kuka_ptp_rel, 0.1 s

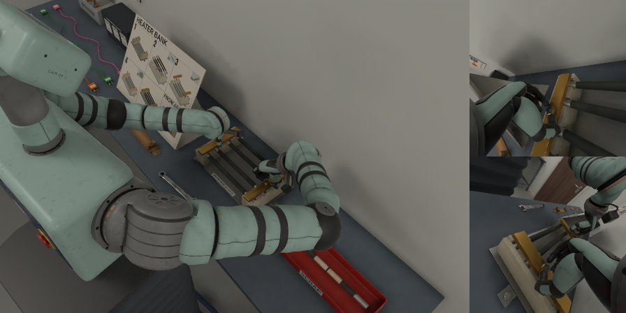R joints 57 46 -76 77 127 -58 -56, 452 -139 61, 0 0 -100, -10 100 0, 10, tips 14 23 90, 14 56 92, 5 37 62. L joints 42 14 -52 80 50 -127 145, 483 88 61, 0 -1 -100, -68 -73 1, 10, tips 14 -23 90, 15 -55 92, 5 -37 61. Torso joints 392. Base. Camera -108 -540 1011, 46 44 -77, 67 -74 -1

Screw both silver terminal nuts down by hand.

R: PTP_REL {A1 0.55, A2 -2.07, A3 0.51, A4 -3.52, A5 2.64, A6 -5.91, A7 -4.16}
R: GRIP(10.5)
L: PTP_REL {A1 -0.12, A2 -2.71, A3 3.48, A4 -2.85, A5 0.19, A6 -3.59, A7 4.38}
